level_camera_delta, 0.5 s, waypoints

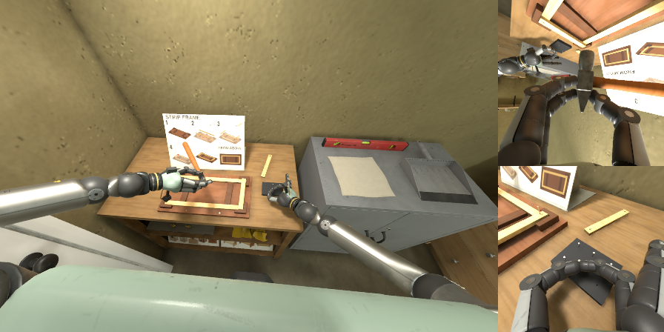R 121 729 427, -48 47 74, 81 -10 58, 0, tips 0 -9 129, 23 99 133, 0 4 131, -23 101 130. L -194 546 376, 73 50 47, -58 6 81, 13, tips 0 19 143, 23 -13 144, 0 -12 145, -23 -58 147. Base. Head 5 52. Camera 766, 0 79 62, 100 0 0

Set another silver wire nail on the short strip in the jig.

R500488500500500499500t500504497i500504497m500493496r500502498 L500500500500500500487t500482493i500512496m500515494r500500500 B500500500
